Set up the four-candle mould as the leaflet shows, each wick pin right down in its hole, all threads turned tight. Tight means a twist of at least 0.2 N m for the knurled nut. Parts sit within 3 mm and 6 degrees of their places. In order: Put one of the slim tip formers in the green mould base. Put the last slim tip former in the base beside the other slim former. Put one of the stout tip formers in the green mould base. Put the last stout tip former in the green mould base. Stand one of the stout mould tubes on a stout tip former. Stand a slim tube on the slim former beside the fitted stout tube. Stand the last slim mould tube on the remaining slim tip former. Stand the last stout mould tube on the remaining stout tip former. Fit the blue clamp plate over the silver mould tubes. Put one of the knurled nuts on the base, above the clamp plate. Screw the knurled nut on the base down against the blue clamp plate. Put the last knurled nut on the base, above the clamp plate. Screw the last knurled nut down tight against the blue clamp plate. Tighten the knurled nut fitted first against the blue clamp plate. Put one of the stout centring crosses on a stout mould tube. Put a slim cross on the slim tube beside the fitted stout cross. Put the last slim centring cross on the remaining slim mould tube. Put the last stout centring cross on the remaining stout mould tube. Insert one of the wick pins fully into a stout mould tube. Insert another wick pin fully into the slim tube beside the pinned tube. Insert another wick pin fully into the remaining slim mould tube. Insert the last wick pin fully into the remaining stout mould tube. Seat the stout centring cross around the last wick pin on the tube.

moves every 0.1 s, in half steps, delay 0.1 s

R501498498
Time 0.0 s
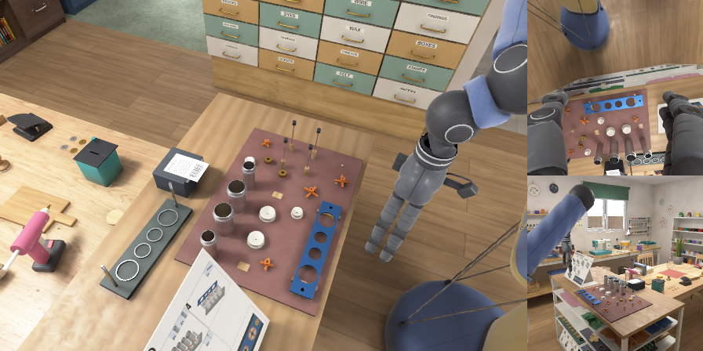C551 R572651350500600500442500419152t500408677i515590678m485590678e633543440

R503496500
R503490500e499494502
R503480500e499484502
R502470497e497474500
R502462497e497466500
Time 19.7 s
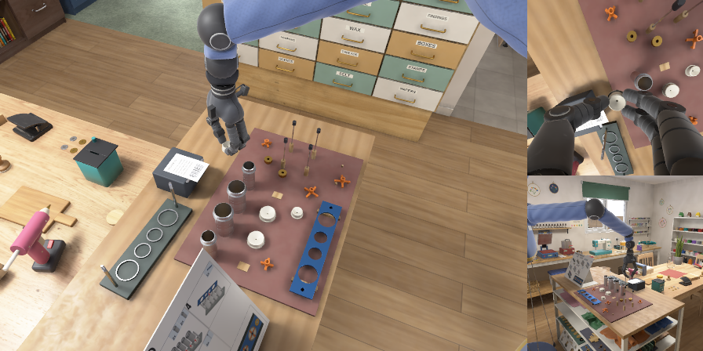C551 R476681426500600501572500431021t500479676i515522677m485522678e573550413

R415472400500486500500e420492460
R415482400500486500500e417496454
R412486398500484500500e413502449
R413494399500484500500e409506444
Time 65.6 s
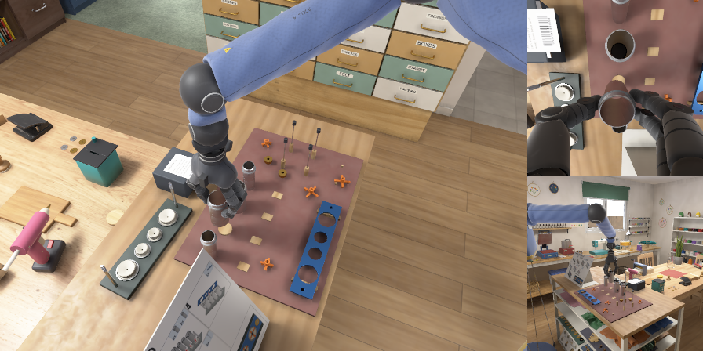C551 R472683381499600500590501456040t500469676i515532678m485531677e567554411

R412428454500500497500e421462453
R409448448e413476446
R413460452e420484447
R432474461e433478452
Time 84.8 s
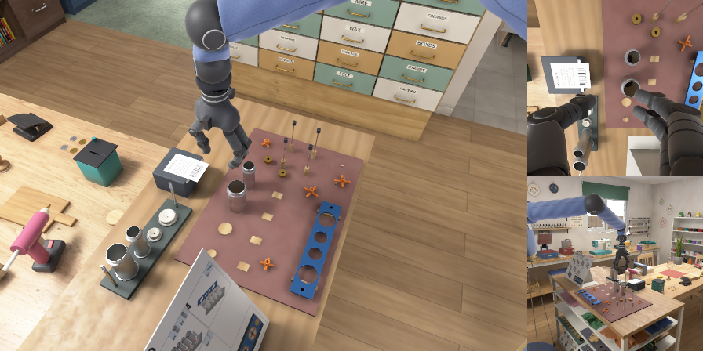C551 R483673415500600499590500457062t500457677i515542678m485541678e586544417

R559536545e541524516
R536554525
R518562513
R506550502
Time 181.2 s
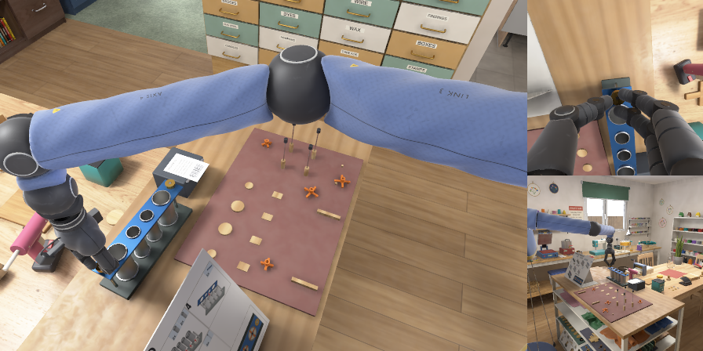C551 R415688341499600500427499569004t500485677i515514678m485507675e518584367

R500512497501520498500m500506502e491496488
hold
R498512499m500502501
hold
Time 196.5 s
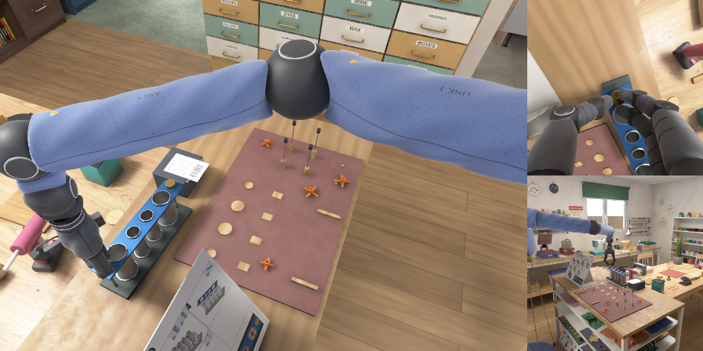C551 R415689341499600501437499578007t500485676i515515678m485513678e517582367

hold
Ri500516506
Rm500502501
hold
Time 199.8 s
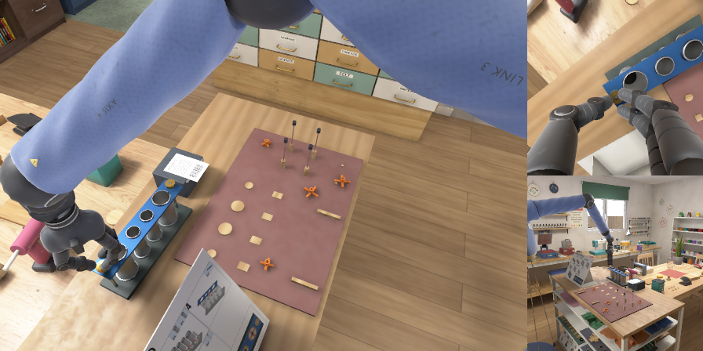C551 R413687341500600501577500564007t500485677i515514678m485514678e506532343

R504498498500404500500e499510502
R504498498502404501500e497510500
R504498495502406501500e497510500
R504498495501404498500e498510499
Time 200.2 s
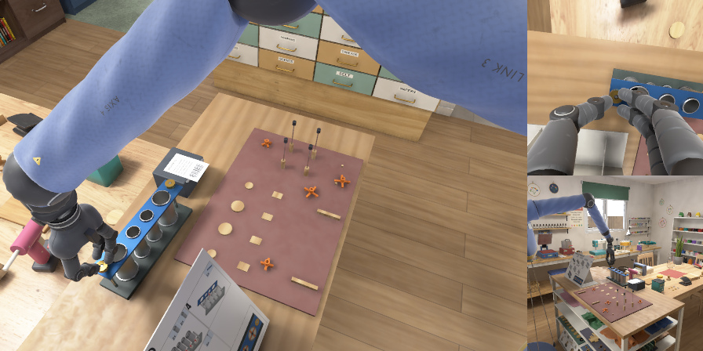C551 R414687341499600501518500598007t500485677i515514678m485514678e506532343

R504500498501410498500e497514500
R504504498500422500500e496518502
R503510500500450500500e496524505
R501516498e495534506
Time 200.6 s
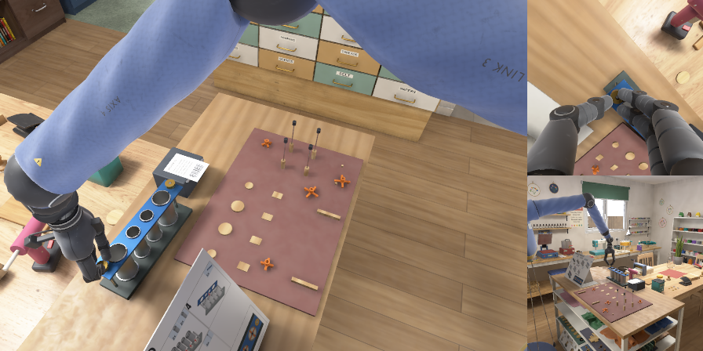C551 R414689341500600500455500589007t500485677i515514678m485514678e506533344

R500512497500522500500e503554530
R498510496500556500500e513576552
R500510497499584502500e513578550
R500508497497606500500i500502501e511570538
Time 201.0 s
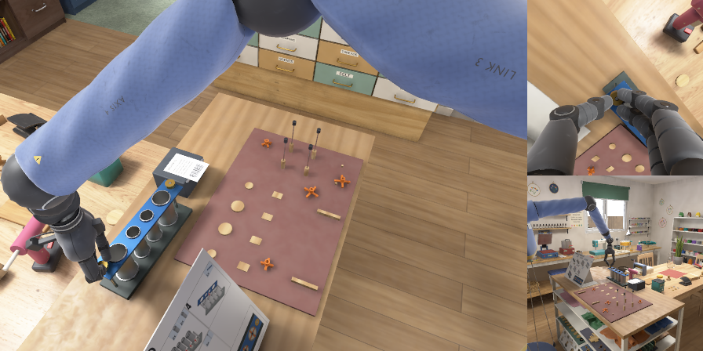C551 R414689341499600501478499597006t500485677i515512677m485513677e509543352

R499508494497618500500i500503501e507572528
R499508494497618500500
R498508496497616500500i500504501m500502501
R500508497497612500500
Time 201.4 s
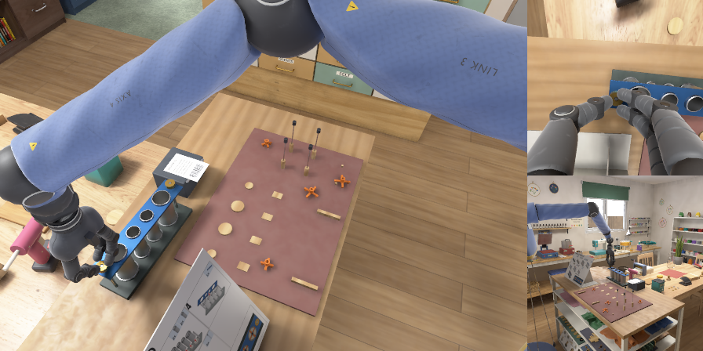C551 R413689341500600500557500582006t500485676i515513677m485513677e511554359

R500508497499604502500i500504502m500502502
R501508498499594502500
R501508498500588500500e500540500
R500510500500596500500i500504502e500538497
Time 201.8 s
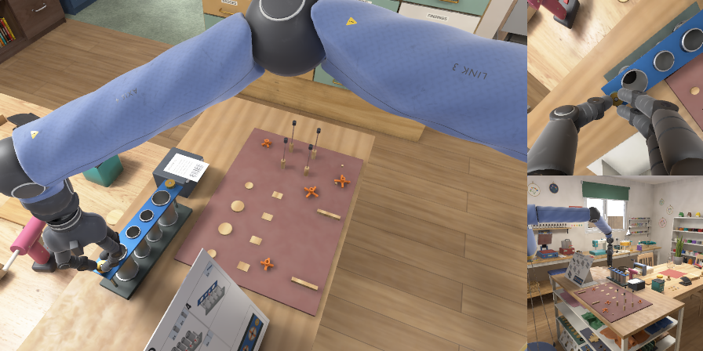C551 R413689341499600500597500523006t500485676i515513678m485514678e513562362

R500510500499606502500e504542505
R502510501499612502500m500502502
R502510501499608502500i500504502
R503510500500606500500i500501500
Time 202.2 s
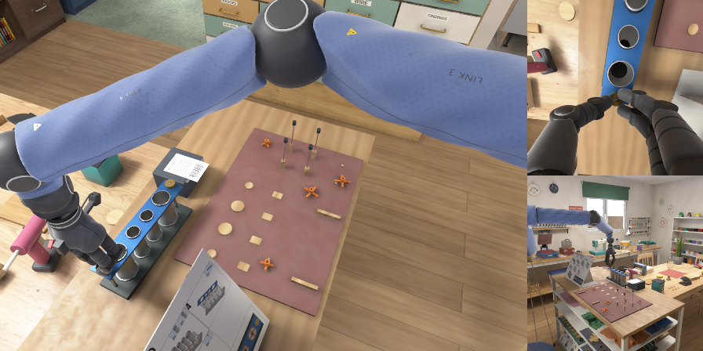C551 R413689342500600500587500450008t500485676i515516679m485514678e514569364

R503510500500608500500i500498499
R503510500502606501500
R506510499502606501500
R506510499500602500500e498534496
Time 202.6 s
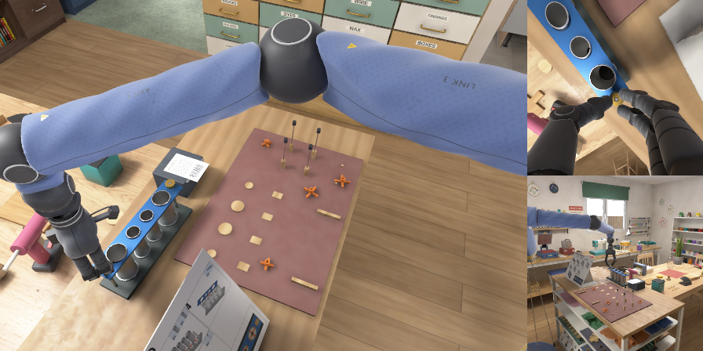C551 R413689342499600500528500404007t500485676i515515679m485514678e517578366

R506510499501602498500
R506510499501602498500
R504510498501606498500
R505510496501604498500
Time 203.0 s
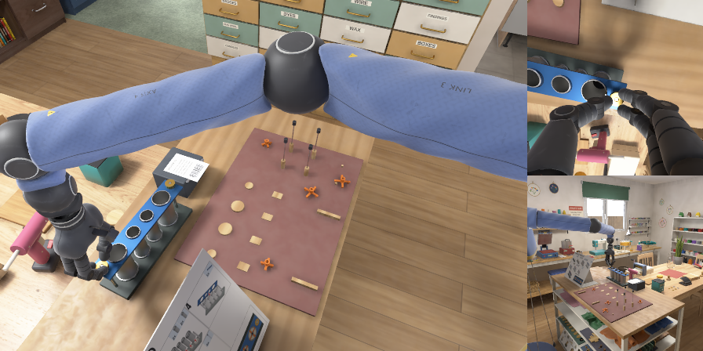C551 R414689342499600500455499411008t500485676i515515679m485515678e518583367

R505510496501600498500m500501502
R505510496498600499500e497524490
R505510496498600499500e497518490
R505510496500598497500e491508486
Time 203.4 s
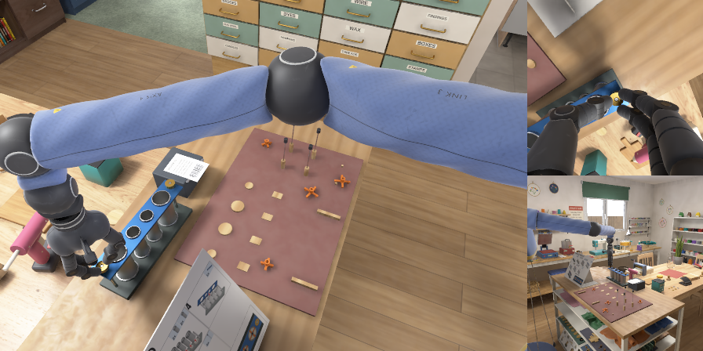C551 R414689342498600500407498463007t500485676i515515678m485514678e519588367

R506510495500600497500e491508486
R505510494500600497500e494510485
R504510495498600499500e494510488
R504510495498594499500i500498499e493500490
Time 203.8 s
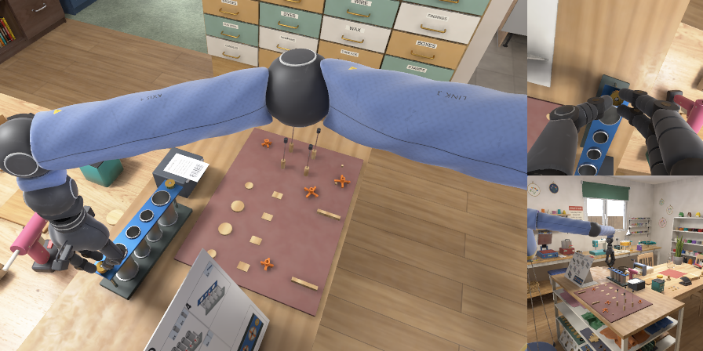C551 R414689341499600501406498533007t500485676i515515679m485514678e518588366

R504510495498586499500i500499499e487480490
R504510495498568499500e489476492
R504510495498538499500m500503502e493488492
Ri500498500m500504502
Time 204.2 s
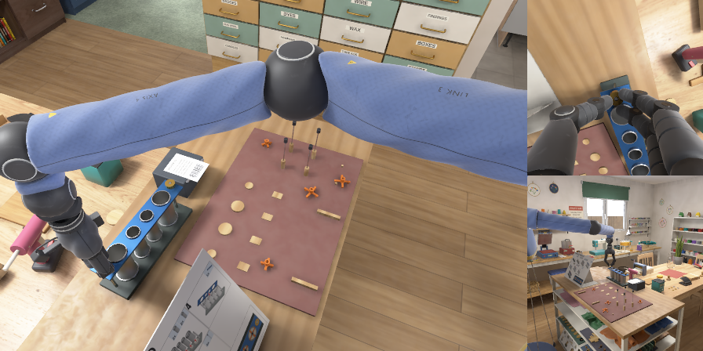C551 R414689341499600501437498577007t500485676i515515678m485512678e517583366

Rm500505502
R504508495498502499500
Ri500497499
Rm500505503
R504504495m500506503
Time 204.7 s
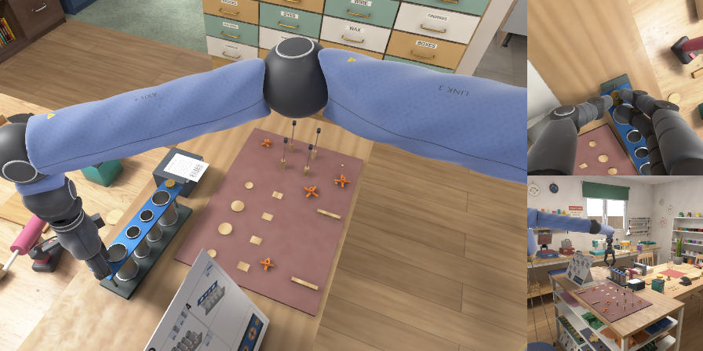C551 R414689341499600501438499579007t500485676i515516679m485513677e517583366

R504494495i500496498e492490494
R504488495498490499500m500506503e495482496
R502486497500462500500m500504502e492480497
R502490497500436500500i500499500m500498499e495480496
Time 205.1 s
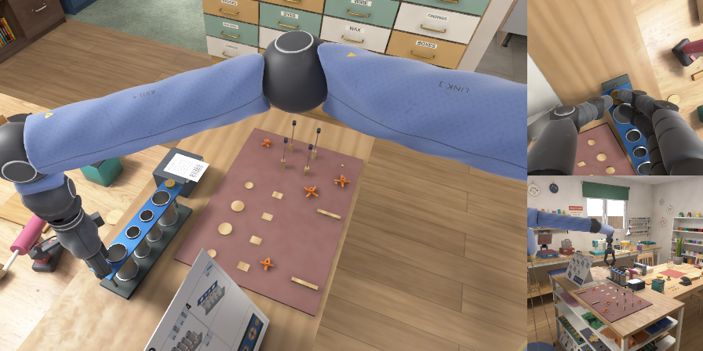C551 R415688341499600501429499571008t500485676i515512677m485518680e517579367

R503494500501414498500i500501501m500496498e492476491
R500496500501404498500i500502501
R501498498501398498500
R500498500500398500500e493468492
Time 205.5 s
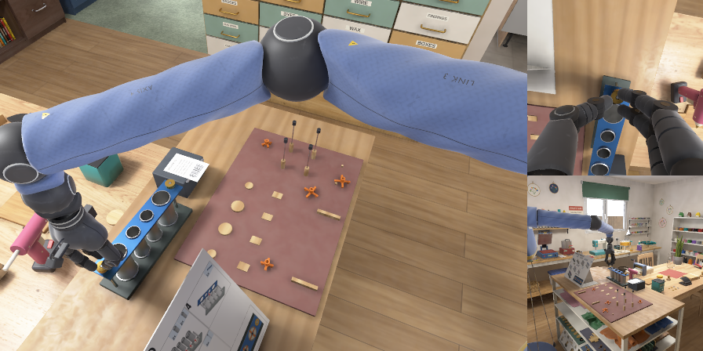C551 R415688341500600500401500511007t500485676i515514678m485515678e516573367

R502496501500396500500
R502496501503396500500
R500496500503394500500
R498498499501394498500e486468482
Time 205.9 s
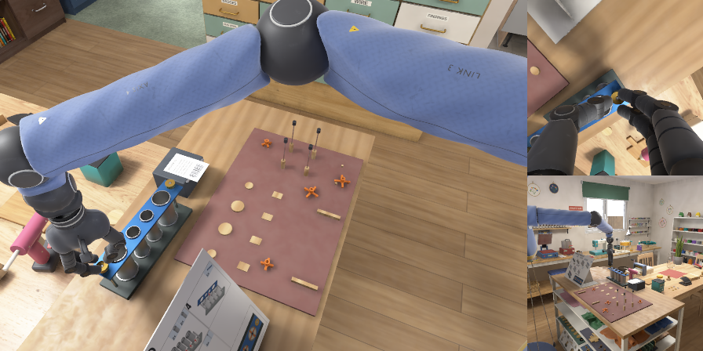C551 R415688342499600501422500438007t500485676i515514678m485514678e515565366

R497498500501396498500
R498496499501394498500
R497492498502392501500e485460476
R498500496500390500500e482460471
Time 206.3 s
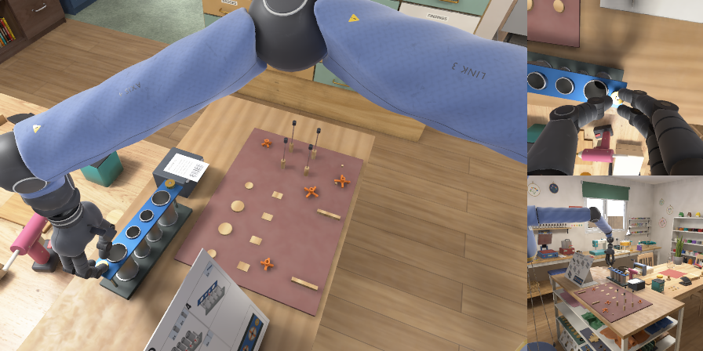C551 R414688342500600500489500401007t500485676i515514678m485514678e513557362

R497498498502390501500
R499500494503388500500
R498496496503390500500
R498496496501390498500
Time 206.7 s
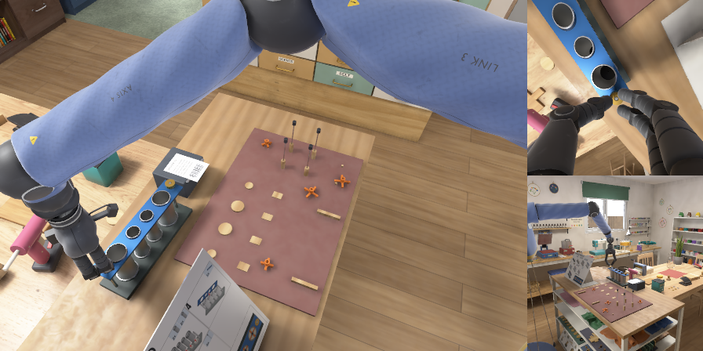C551 R413688342500600501566501425007t500485676i515514678m485514678e510547356

R499498494500400500500
R501502496500414500500e494506491
R501502496502444501500e499526504
hold
